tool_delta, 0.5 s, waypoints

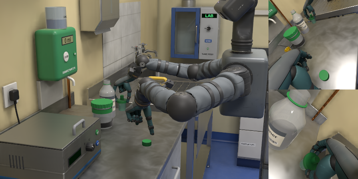R -64 513 1745, 0 100 1, -93 0 38, 45, tips 15 17 124, 25 76 125, 5 78 125, -10 43 56, -22 42 51. L 34 492 1305, 15 98 9, 47 0 -88, 71, tips 15 12 123, 15 -105 124, 6 -44 76, -10 -41 66, -21 -39 60. Camera 568, 0 26 97, 100 1 0

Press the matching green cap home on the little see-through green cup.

R500500499500500500501t500499500i500501500m500501500r500500500l501500500 L500500500500500500477t500482502i500511501m501501498r500500499l500500500
